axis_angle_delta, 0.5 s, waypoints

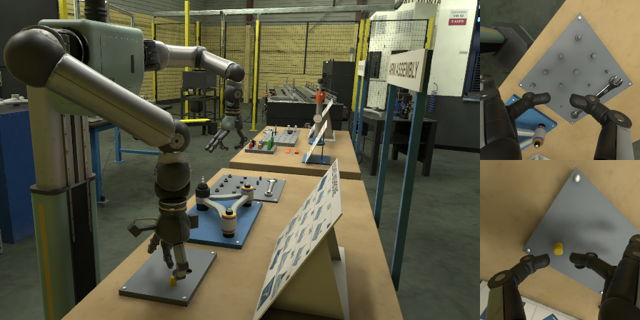R 495 -365 37, 0 0 -100, -71 70 0, 28, tips 0 -24 129, 23 103 129, 0 21 130, -23 102 129. L 372 412 150, -1 0 -100, 72 70 0, 27, tips 0 23 129, 23 -101 131, 0 -21 130, -23 -102 129. Base. Camera 857 -1073 499, -28 93 -24, 96 29 3

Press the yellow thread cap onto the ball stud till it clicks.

right position: 0.0 -0.1 -0.6; rotation: -0.66 -0.74 -0.10 0.2; gripper: 2.7; thumb: 0.0 0.0 0.0; index: 0.0 0.0 0.0; middle: 0.0 0.0 0.0; ring: 0.0 0.0 0.0
left position: 0.0 0.1 -0.1; rotation: -0.71 0.71 -0.03 0.1; gripper: 2.7; thumb: 0.0 -0.1 0.0; index: 0.0 -0.3 -0.2; middle: 0.0 0.0 0.0; ring: 0.0 0.1 0.1
base: 0.0 0.0 0.0
